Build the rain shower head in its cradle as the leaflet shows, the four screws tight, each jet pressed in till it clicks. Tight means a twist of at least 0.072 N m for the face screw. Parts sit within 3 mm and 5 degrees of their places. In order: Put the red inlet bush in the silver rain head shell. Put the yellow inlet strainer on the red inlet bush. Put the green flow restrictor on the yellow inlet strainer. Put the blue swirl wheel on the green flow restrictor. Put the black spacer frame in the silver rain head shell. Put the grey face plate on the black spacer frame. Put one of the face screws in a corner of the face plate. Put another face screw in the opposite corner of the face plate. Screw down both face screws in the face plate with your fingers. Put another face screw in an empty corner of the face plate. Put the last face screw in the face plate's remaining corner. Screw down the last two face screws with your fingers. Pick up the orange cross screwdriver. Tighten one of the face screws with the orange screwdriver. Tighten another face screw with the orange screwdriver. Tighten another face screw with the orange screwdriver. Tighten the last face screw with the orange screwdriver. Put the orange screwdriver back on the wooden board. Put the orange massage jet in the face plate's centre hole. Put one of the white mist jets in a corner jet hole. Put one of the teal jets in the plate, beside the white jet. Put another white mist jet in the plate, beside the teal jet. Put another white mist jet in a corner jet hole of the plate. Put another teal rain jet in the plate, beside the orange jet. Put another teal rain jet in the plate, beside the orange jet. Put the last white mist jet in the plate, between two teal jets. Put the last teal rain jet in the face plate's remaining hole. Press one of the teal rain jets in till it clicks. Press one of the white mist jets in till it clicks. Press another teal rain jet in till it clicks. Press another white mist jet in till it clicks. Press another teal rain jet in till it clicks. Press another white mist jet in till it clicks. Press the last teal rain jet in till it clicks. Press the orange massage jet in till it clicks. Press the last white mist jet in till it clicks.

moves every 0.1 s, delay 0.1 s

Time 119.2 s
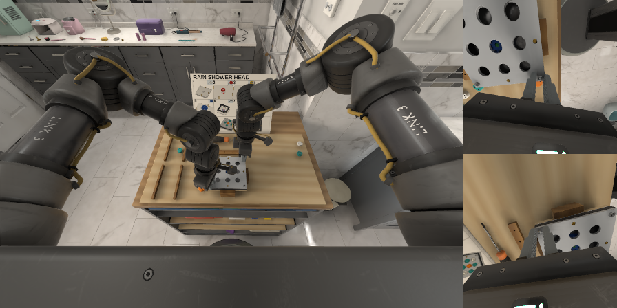C554 R510643345500600500506500400015e555534330 L476643313500600500474500403015e426546331 E500554

R500500500500439500500e500501500 L500500500501438500500
R500500500500439500500 L500500500501439500500
R500500500500442500500 L500500499500442500500
R499499500500462500500 L500500500500462500500
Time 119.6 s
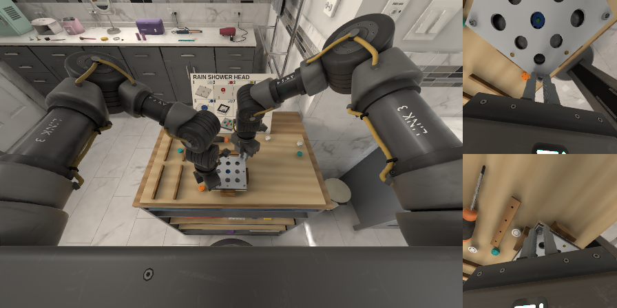C554 R510642346500600500579500439015e555533329 L476642313499600501557501418015e425548331 E500554

L500500500500485500500
L500500500500497500500
R501500500
hold
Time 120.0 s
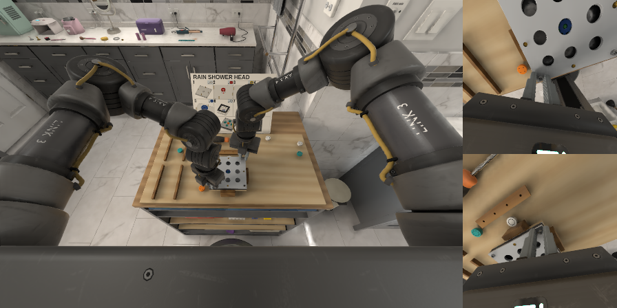C554 R510642346500600500595500469015e553531329 L476642313499600500582501442015e425549331 E500554

hold
R500500499500508500492 L500500499500509500492
R500500499500520500500 L500500500500521500500e502496500
R500500500500537500500 L500500500500538500500
